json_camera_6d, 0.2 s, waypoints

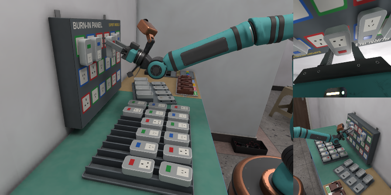R -148 -236 772, -88 -48 -4, -17 38 -91, 53. Camera 437, 4 -92 -39
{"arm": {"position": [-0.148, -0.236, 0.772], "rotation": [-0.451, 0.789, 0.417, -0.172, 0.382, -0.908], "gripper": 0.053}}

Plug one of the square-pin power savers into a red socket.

{"arm": {"position": [-0.151, -0.236, 0.773], "rotation": [-0.449, 0.789, 0.419, -0.172, 0.384, -0.907], "gripper": 0.047}}
